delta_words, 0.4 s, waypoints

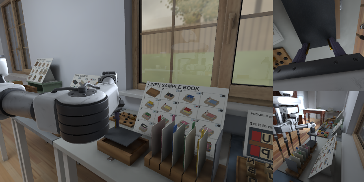R -120 305 632, 0 100 1, -58 0 -81, 65. Base. Camera 392, 0 21 98, 100 1 0

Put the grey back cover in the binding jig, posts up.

R right 9 down 12 near 15 tipaway 0 close 13 B500500500
